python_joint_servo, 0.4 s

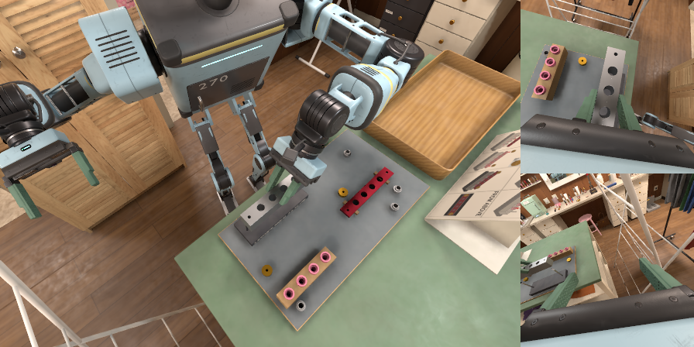R joints -11 51 79 143 -95 70 15, 363 -457 249, 87 12 -48, 9 -99 -8, 110. L joints 114 21 -77 100 -95 67 2, 517 -58 153, 14 -56 -82, -97 -25 0, 36. Torso joints 361. Base. Camera 761 -202 702, -48 20 -85, 46 89 -5
right.servo_j([-0.200, 0.893, 1.386, 2.497, -1.657, 1.218, 0.257])
right.gripper.move(0.110)
left.servo_j([1.991, 0.369, -1.341, 1.739, -1.661, 1.165, 0.032])
left.gripper.move(0.036)
torso.move(0.361)
base.move(0.000, 0.000, 0.000)

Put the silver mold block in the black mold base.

right.servo_j([-0.199, 0.893, 1.389, 2.498, -1.655, 1.219, 0.257])
left.servo_j([1.993, 0.373, -1.366, 1.799, -1.682, 1.138, 0.088])
left.gripper.move(0.001)
